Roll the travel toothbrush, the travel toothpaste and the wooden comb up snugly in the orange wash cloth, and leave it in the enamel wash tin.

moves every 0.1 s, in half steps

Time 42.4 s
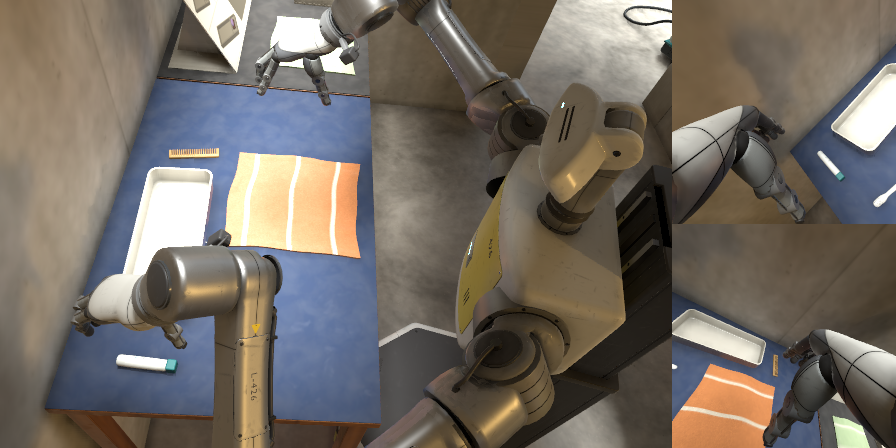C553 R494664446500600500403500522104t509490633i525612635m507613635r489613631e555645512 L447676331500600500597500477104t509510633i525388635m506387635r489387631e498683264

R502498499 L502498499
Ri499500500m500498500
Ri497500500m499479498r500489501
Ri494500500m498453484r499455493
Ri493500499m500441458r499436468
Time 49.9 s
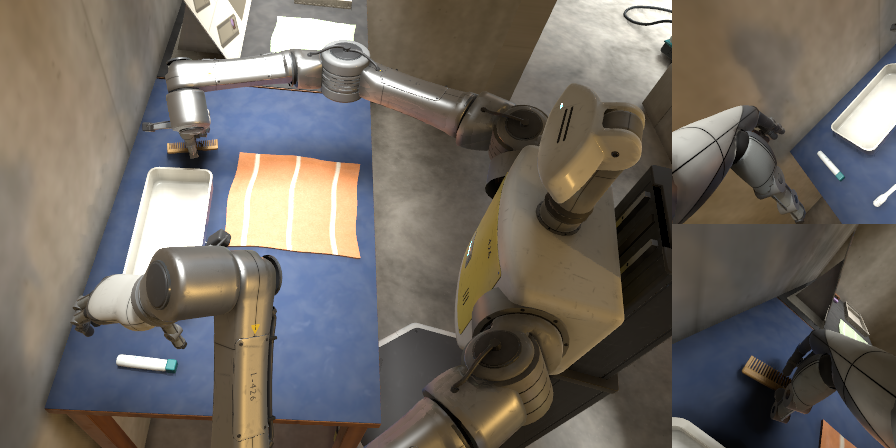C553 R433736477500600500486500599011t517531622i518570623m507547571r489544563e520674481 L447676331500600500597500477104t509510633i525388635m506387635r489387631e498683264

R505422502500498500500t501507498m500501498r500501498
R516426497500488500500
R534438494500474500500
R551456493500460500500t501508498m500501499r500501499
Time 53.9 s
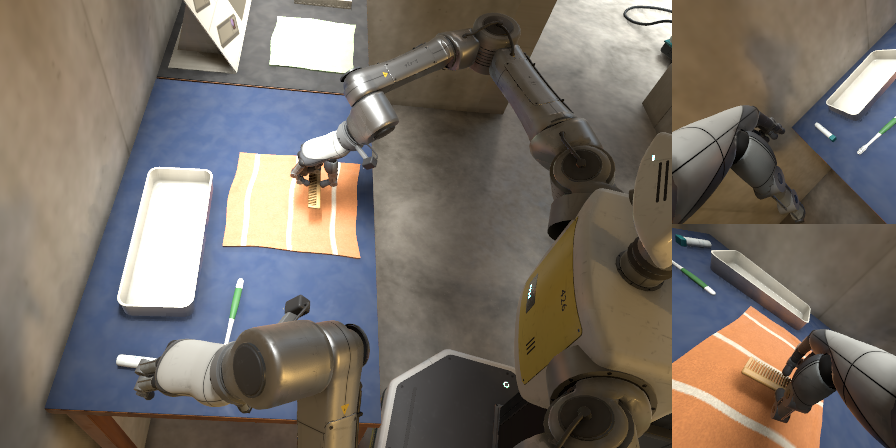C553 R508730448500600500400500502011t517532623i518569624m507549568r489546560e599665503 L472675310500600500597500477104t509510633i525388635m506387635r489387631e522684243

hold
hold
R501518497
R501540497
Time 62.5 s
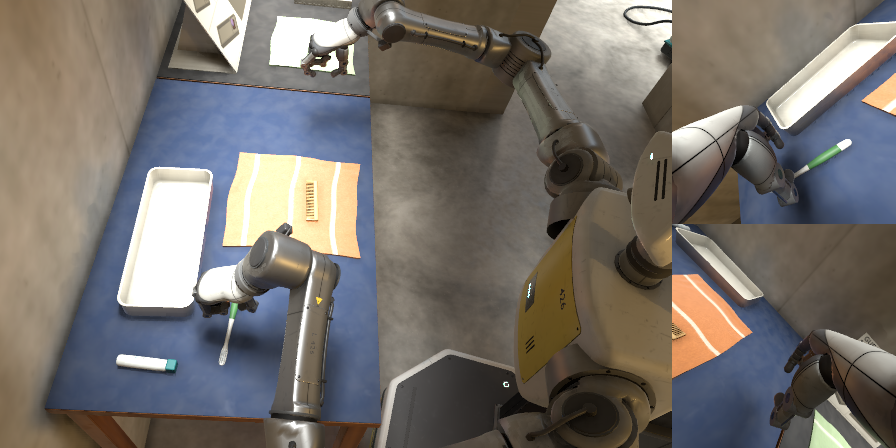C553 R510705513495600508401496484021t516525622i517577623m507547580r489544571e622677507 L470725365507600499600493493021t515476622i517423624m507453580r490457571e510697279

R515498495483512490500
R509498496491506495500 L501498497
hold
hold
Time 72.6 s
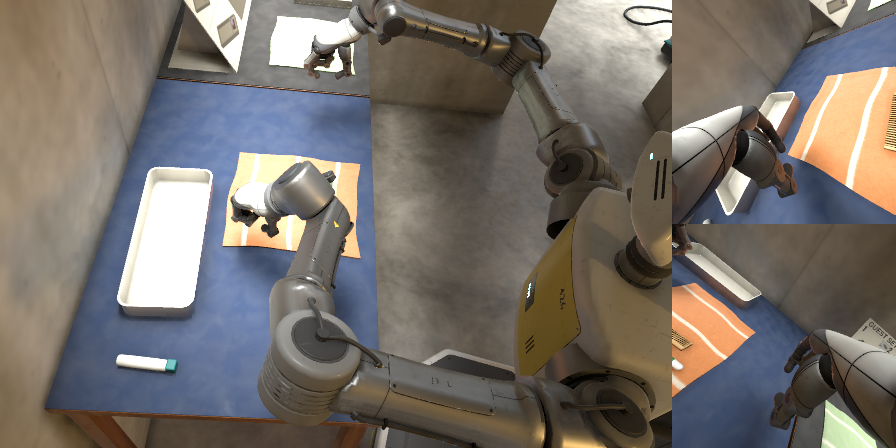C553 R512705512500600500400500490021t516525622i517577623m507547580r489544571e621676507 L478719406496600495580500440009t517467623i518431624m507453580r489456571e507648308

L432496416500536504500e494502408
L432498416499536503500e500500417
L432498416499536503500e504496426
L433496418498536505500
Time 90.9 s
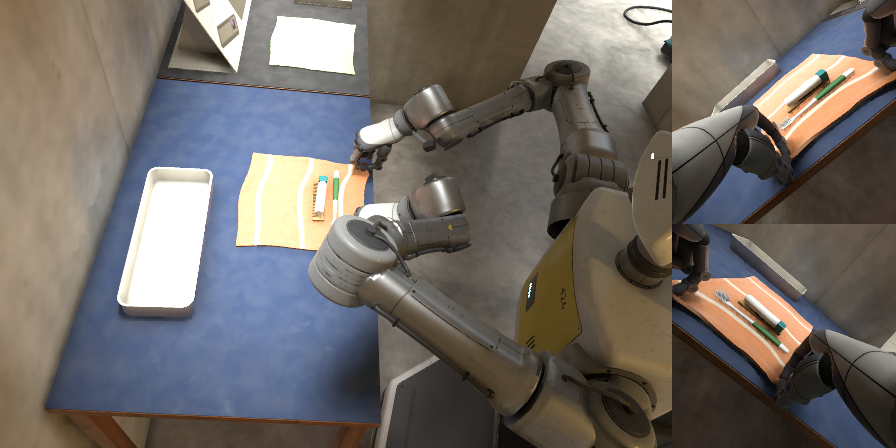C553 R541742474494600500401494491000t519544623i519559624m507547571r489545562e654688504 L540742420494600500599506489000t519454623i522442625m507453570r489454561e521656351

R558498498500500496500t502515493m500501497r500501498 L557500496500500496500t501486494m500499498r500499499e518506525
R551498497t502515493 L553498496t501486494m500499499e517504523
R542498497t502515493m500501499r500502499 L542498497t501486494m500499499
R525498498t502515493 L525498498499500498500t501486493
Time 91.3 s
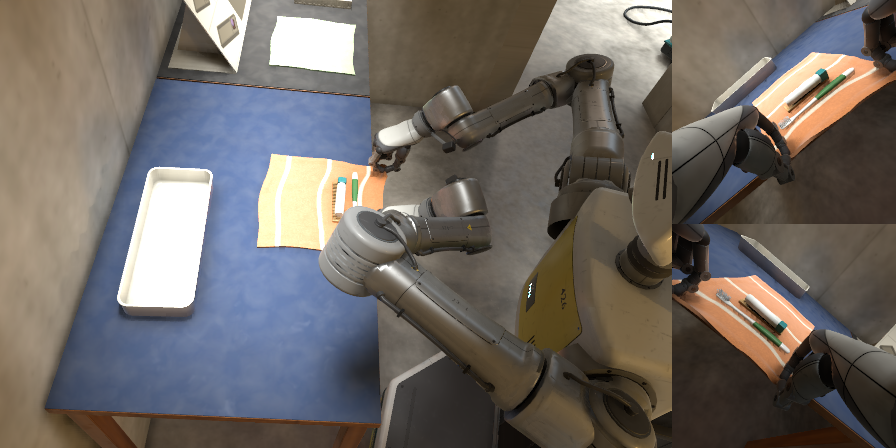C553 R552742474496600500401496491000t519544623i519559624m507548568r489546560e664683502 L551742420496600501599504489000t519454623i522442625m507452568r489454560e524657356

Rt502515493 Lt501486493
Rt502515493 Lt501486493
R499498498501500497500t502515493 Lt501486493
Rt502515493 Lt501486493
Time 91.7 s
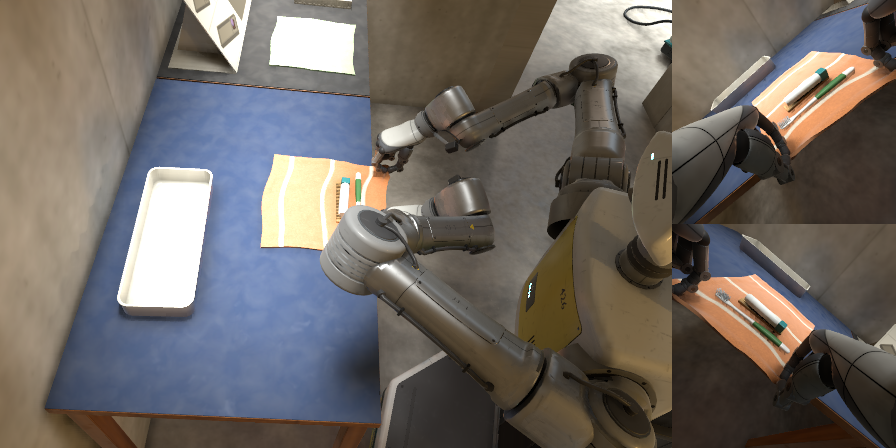C553 R553742474497600501401497491000t519544623i519559624m507548568r489547560e664682501 L552742420497600500599503489000t519454623i522442625m507451568r489454560e525658356

R504496498500500500500t502515493 Lt501486493
Rt502515493 Lt501486493
R501498497t502515493 Lt501486493
Rt502515493 L501498497t501486493
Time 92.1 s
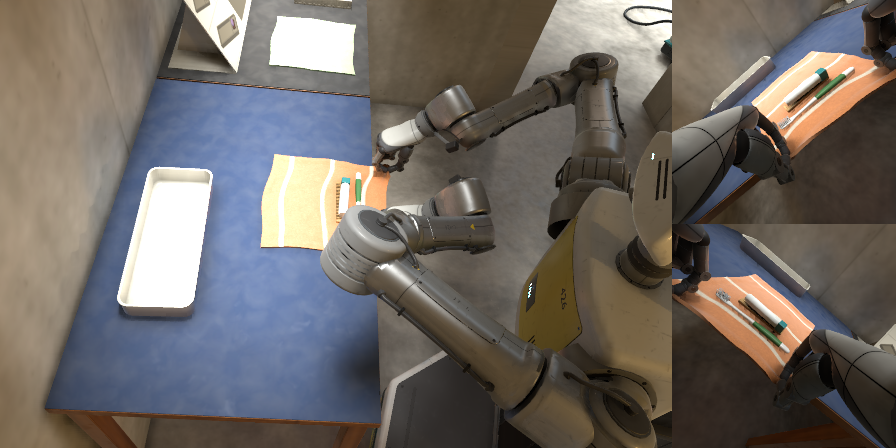C553 R553742474497600500401497491000t519544623i519559624m507548568r489547560e664682501 L552742420497600500599503489000t519454623i522442625m507451568r489454560e525658356

Rt502515493 Lt501486494
R499496498499500498500t502515493 L499496498499500498500t501486494
R483486501499500487500t502515493 L485486500501500487500t501486493
R463476505499500474500t502515493e411438526 L470476502501500473500t501486493
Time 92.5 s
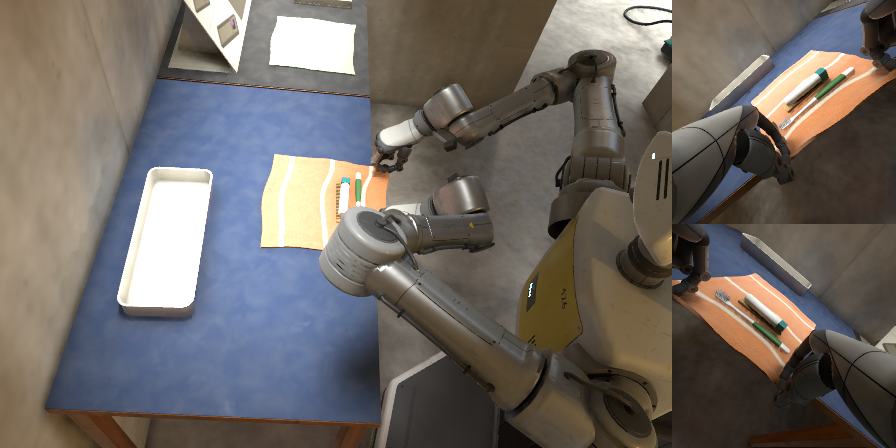C553 R552741474500600500400500490000t519544623i519559624m507548568r489547560e660678503 L551741420500600500599500489000t519454623i522442625m507451568r489454560e523657354

R454470509500500465500t502515493e396462526 L460472503500500465500t501486493
R458468508500500465500t502515493e401502518 L460472503500500465500t501486493
R461468502500500465500t502515493 L463472501500500465500t501486493
R461468500500500465500t502515494 L462470499499500463500t501486493
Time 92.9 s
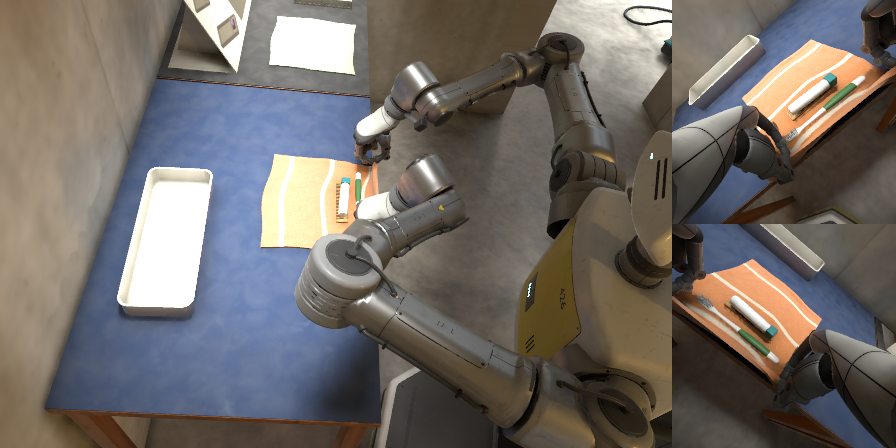C553 R544736476527596499404526491000t519544623i519559624m507548568r489547560e639676507 L543735421526597500596474489000t519454623i522442625m507451568r489454560e515657341

R456474500499498463500t502515494 L457476497501500462500t501486493
R451480498501498462500t502515493 L453480497501500462500t501486493
R446488498502498464500t502515493 L446490498500500465500t501486493
R442498497501500469500t502515493 L443500499501500469500t501486493
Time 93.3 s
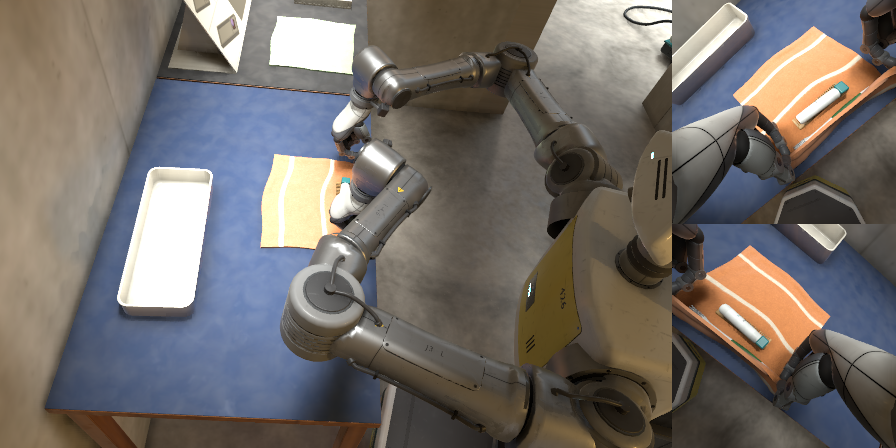C553 R535731476552585500415552490000t519545623i519559624m507548568r489547560e614684505 L534731421552586500585449489000t519454623i522443624m507451568r489454560e510661331

R440506498500500471500t502515493 L443506499502500471500t501486493
R442510497500500471500t502515493e393512466 L444510496500500471500t501486493
R453518497501500478500t502515493e413494471 L453516497499500478500t501486493
R465524496502498486500t502515493e439494477 L465524500500500485500t501486493
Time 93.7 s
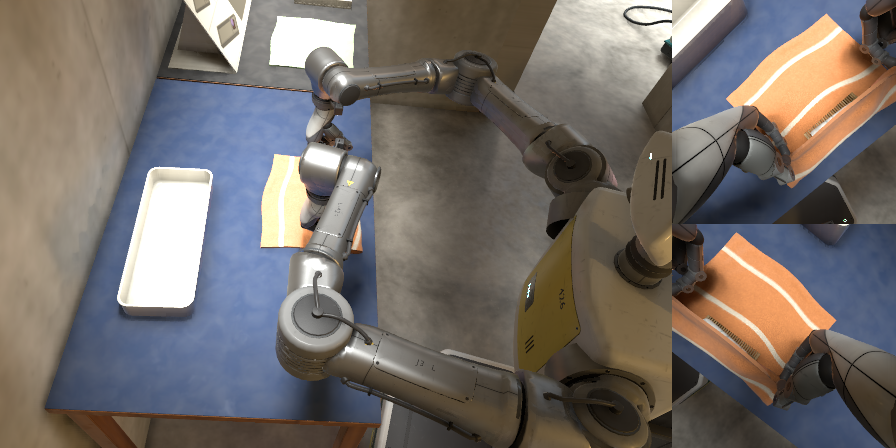C553 R523734476569572499428568490000t519545623i519558624m507548568r489547560e592686499 L523733421568573500573432489000t519454623i522443624m507451568r489454560e509668327

R477526497501498493500t502515493e459504481 L477528502500498491500t501486493
R484526498501500497500t502515493e469510485 L485528500500498496500t501486493
R492518497502500499500t502515493 L492518497t501486493
Rt502515493 Lt501486493
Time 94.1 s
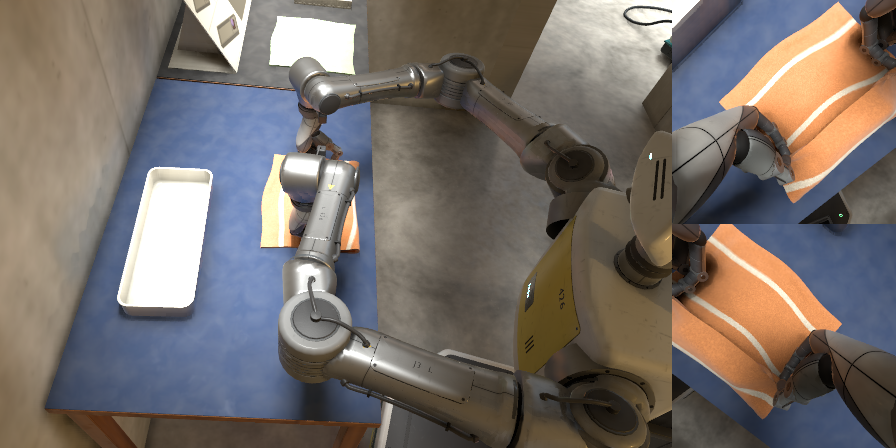C553 R519739476572569500431572490000t519545623i519558624m507548568r489547560e586687496 L519739421572569500569428489000t519454623i522443624m507451568r489454560e509673328

Rt502515493 Lt501486493
Rt502515493 Lt501486493
Rt502515493 Lt501486493
Rt502515493 Lt501486493
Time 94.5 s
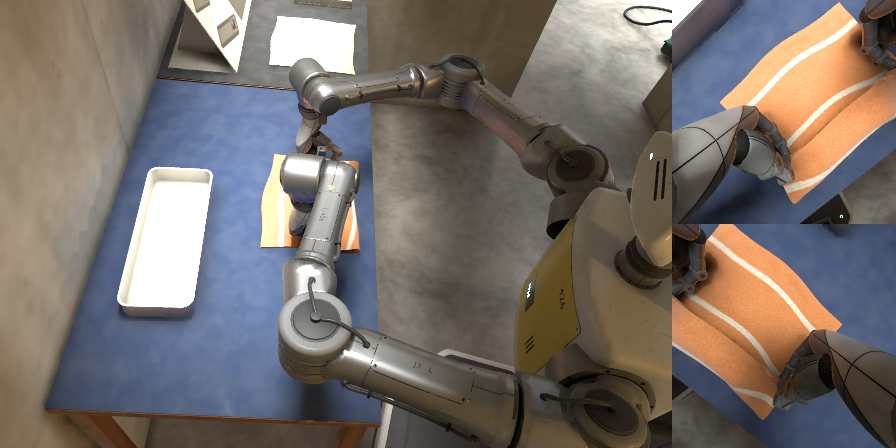C553 R519739476572570500431572490000t519545623i519558624m507548568r489547560e586687496 L519739421572570500569429489000t519454623i522443624m507451568r489454560e509673328

Rt501513494i502487493m500500501r500499501 Lt501487494i500513492m500500501
Rt500505496i501494496m500501504r500498504 Lt500496497i499506496m500501505r500502504
Rt499495499i500504499m500499509r500497508 Lt499506499i498496499m500501506r500501507
Rt498491499i499508499m500499507r500500507 Lt498510500i497491500m500502509r500502510
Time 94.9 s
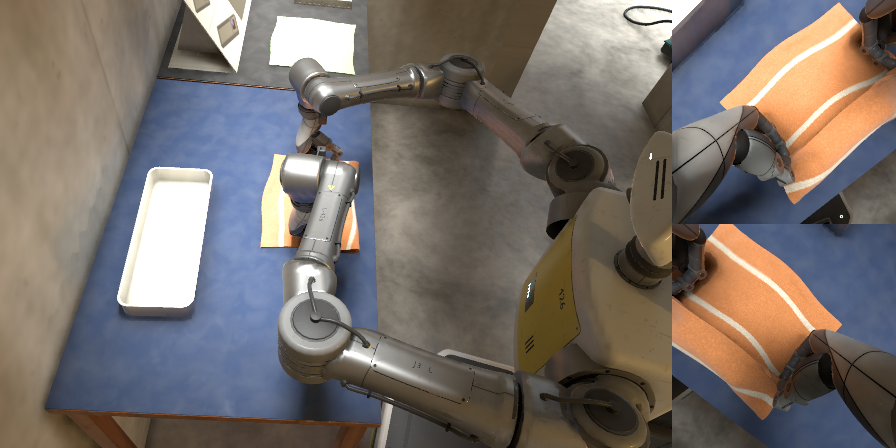C553 R519739476572570500431571490000t518543622i519559623m507548572r489545564e586687496 L519739421572570500569429489000t519456622i521443623m507452572r489455564e509673328

Rt499491500i499509500r500499506 Lt498510500i497489501m499501508r500502507
Ri499506501m500500502r500499504 Lt499507500r500501504
Rt500498500i500502500m500500502 Lt500502500i500498500
Rm500500502
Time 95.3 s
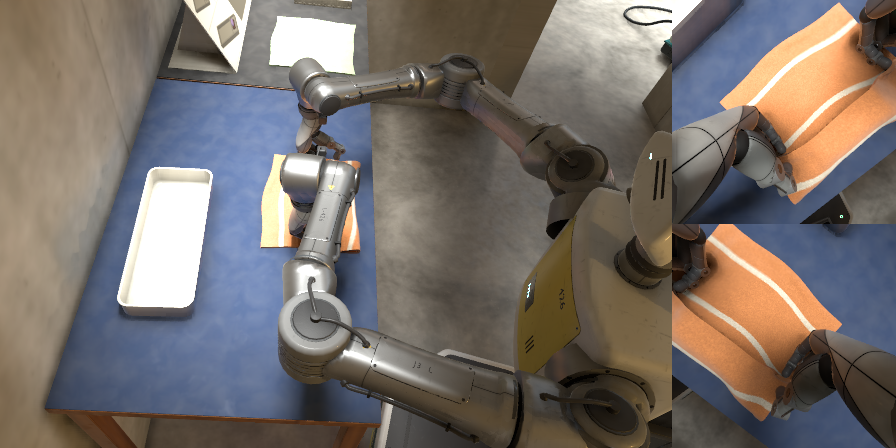C553 R519739476572570500431571490006t517535622i519567623m507547577r489543571e586687496 L519739421572570500569429489006t517465622i519433624m506453580r489456571e509673328

Ri500499500m500500502
Rm500500502
Rm500500502 L502498499
Le503528503
Le504544500
R495494498 L492494497501500502500e503532503
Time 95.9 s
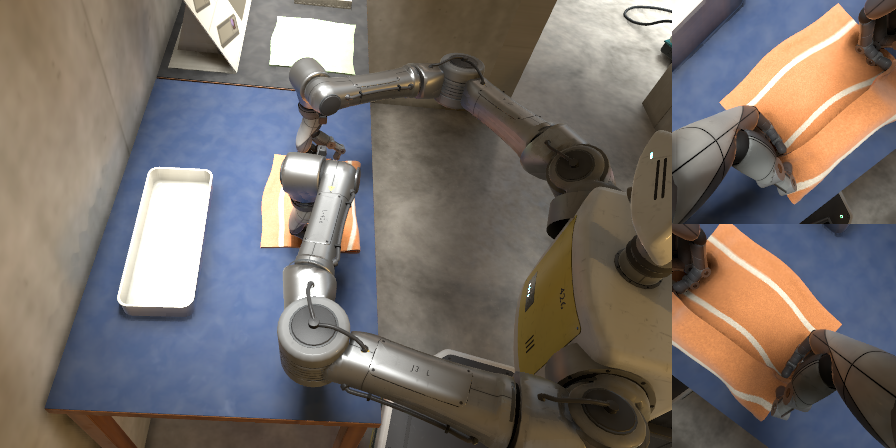C553 R519739476572570500431571490006t517535622i518566624m507547580r489543571e586687496 L519739421572570500569429489005t517465622i519433624m506454580r489456571e510677328

R482486499500500504500 L477482497501500506500e502504504
R476470500499500513500 L473458494499500518500
R481450502502500523500 L485432491501500537500
R491434510500502535500 L508428499501500552500
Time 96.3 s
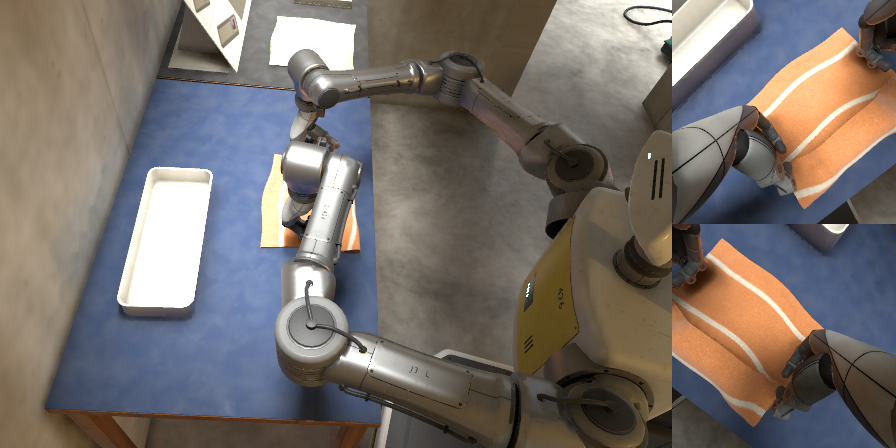C553 R514734476565576500425565490006t517535622i518566624m507547580r489543571e587684497 L513731421561579500579440489005t517465622i519433624m506454580r489456571e509672327

R498426521500502544500 L530446513500498559500
R499432542496502545500 L545474533499494562500
R493448564493504543500 L554502548500494564500
R488460577492506541500 L560516557501494565500
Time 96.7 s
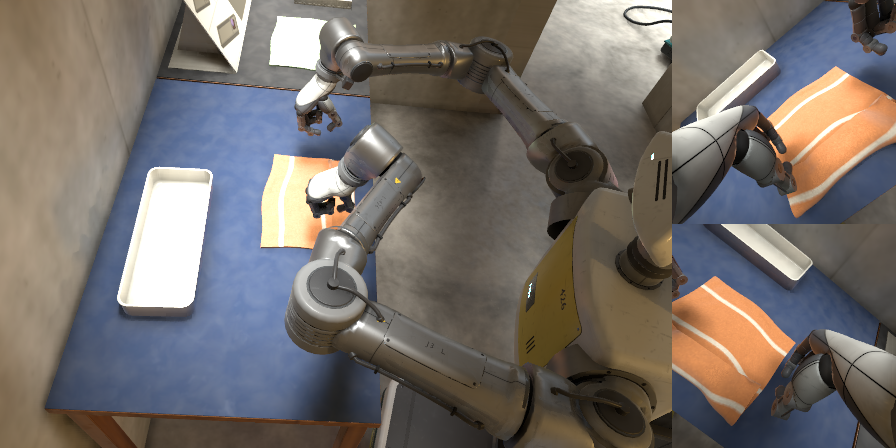C553 R512721485538593497408537490006t517535622i518566624m507547580r489543571e602679503 L520725427519598501598481492005t517465622i519433624m506454580r489456571e513661338

R488466582491506539500 L563522558502492565500
R489468579490506537500 L563522553502492563500e589488627
R491472574491506535500 L562522551501492561500e603494625
R493476562495504528500 L553518545500494555500e599514605
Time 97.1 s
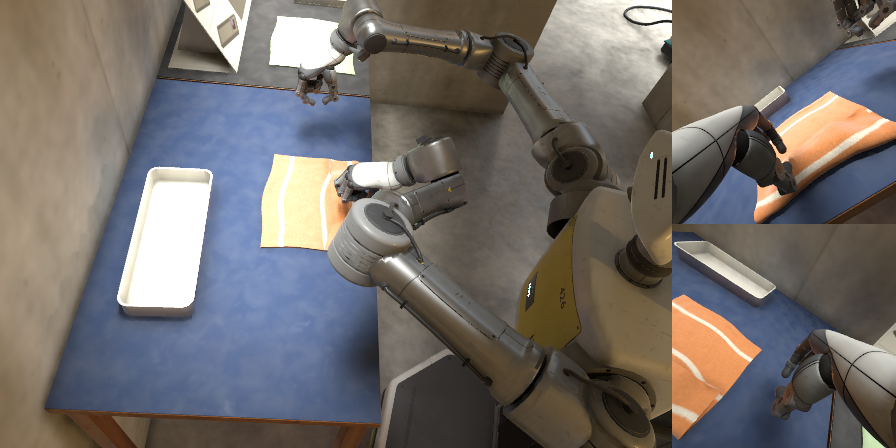C553 R507714502511599489401510492006t517535622i518566624m507547580r489543571e613678506 L530730439473596501596527498005t517465622i519433624m506454580r489456571e531659363

R493484544496504521500 L539516533501496541500e575532572
R495490524497502512500 L521508519502498523500e546530541
R499494507e502502499 L509504505500500511500e520520515
L504500498
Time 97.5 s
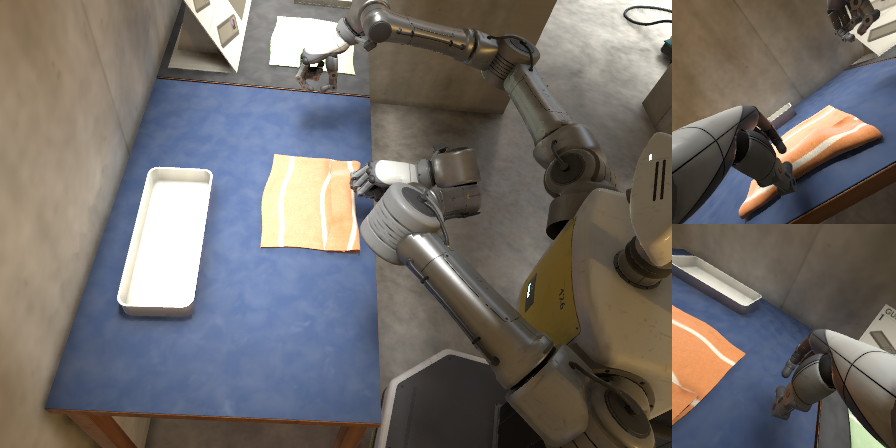C553 R506712508501599486400500493006t517535622i518566624m507547580r489543571e616678506 L535732445454589501589546500005t517465622i519433624m506454580r489456571e541664373

hold
hold
hold
R501498497 Li499500500
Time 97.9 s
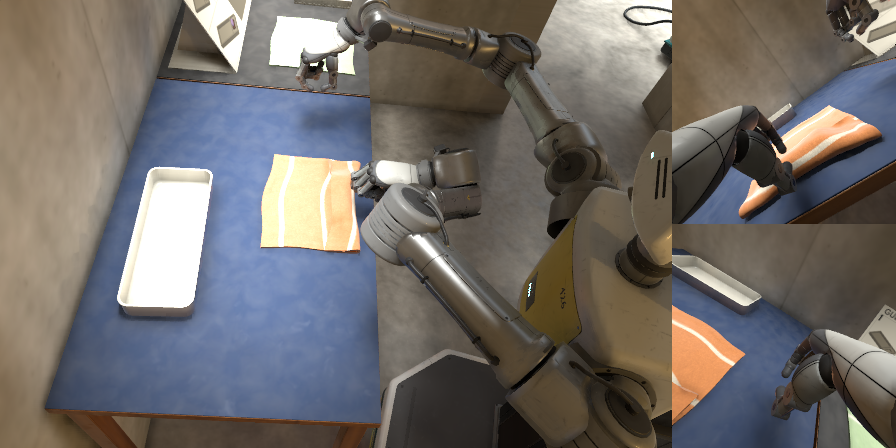C553 R506712508501599486400500493006t517535622i518566624m507547580r489543571e616677506 L535732445453588501588547499005t517465622i519433624m506454580r489456571e541664373

Lt501492501i499489504m500500506r500501502
Lt505469500i497457505m499489534r500501517
Lt509451494i503431494m497443555r497473551
Lt511444481i508428479m498395533r493417551
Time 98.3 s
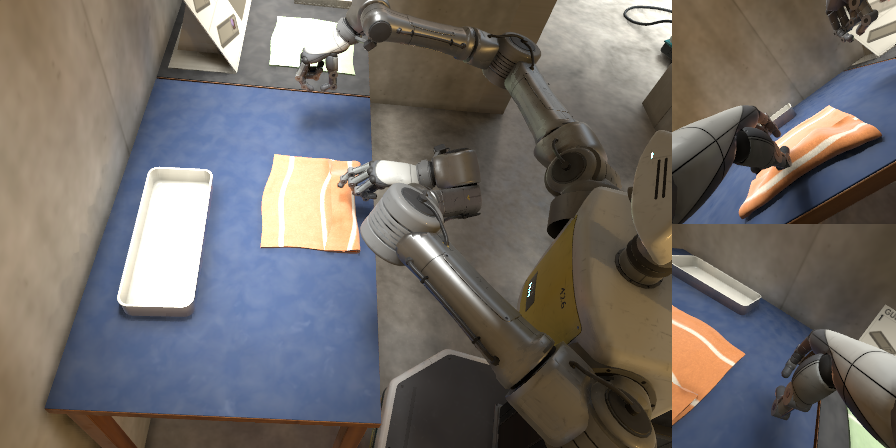C553 R506712508501599486400500493006t517535622i518566624m507547580r489543571e616678506 L535732445453588501588547499011t523429623i518379627m505425629r488449608e541664373

Lt508460480i511454477m499393496r493394520
Lt505477484i508484488m501434475r495417488
Lt502492494i505496495
Lt501494494i502496496m501494494r500489491
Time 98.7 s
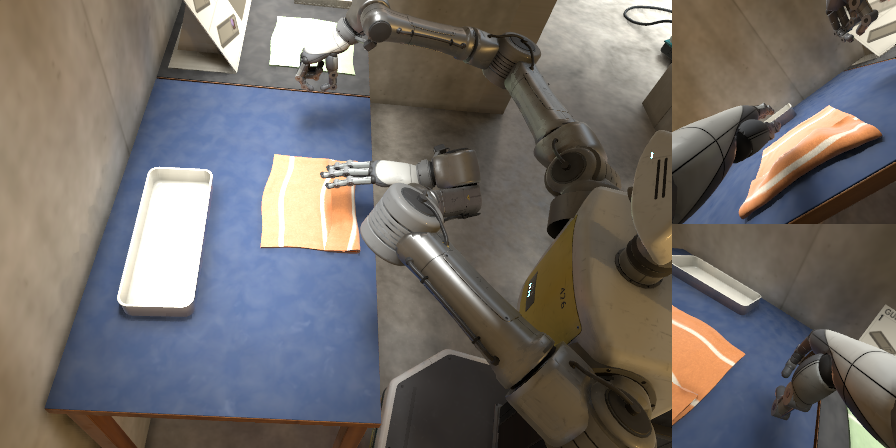C553 R506712508501599486400500493006t517535622i518566624m507547580r489543571e616678506 L535732445453588501588547499040t530399605i528348608m505336612r481350612e541664373

L501502497t501497496r500493493
L501526493
L500550489
L500558491
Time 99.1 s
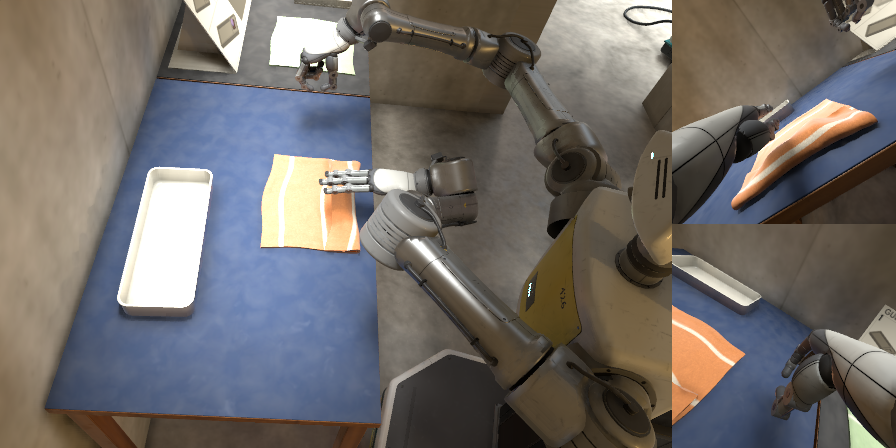C553 R506712508501599486400500493006t517535622i518566624m507547580r489543571e616678506 L535739444453588500588547499040t530396601i529345605m505334610r481344606e541668373

L499554494
L485542496e494554492
L468528497e483554481
L455520496e479544477
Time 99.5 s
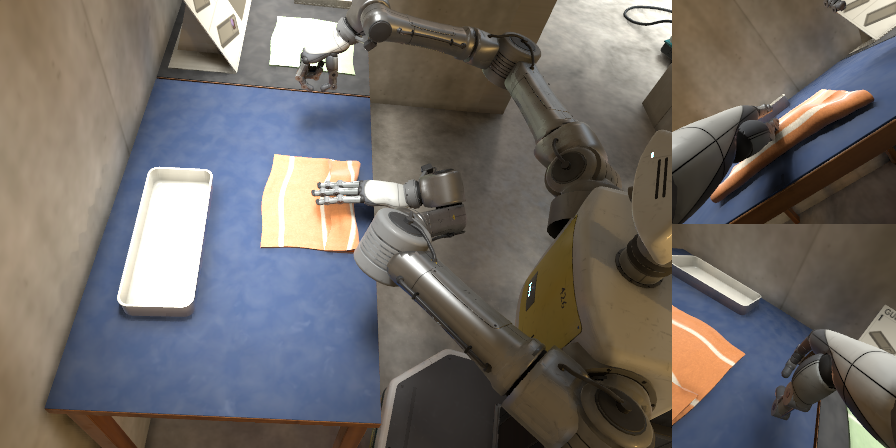C553 R506712508501599486400500493006t517535622i518566624m507547580r489543571e616677506 L530748443453588500588547499039t531395600i529345605m505334610r481344606e540677372

L451514498502500499500e478538475
L448510497e478536475
L446510497t499502503
L445506498t499502503
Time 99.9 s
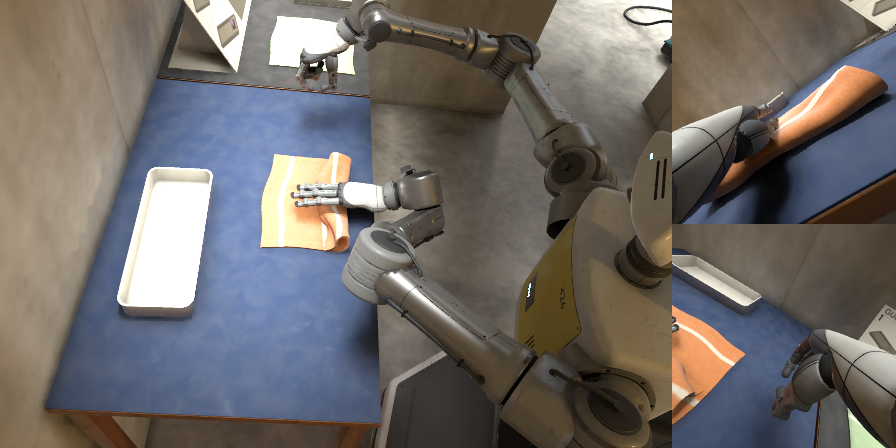C553 R506712508501599486400500493006t517535622i518566624m507547580r489543571e616678506 L518750443454589500589546500038t531394599i529345605m505334610r481344606e535684366

L447502499e491488495
L446502497t499503504e492484497
L446500497e490490493
L458482499
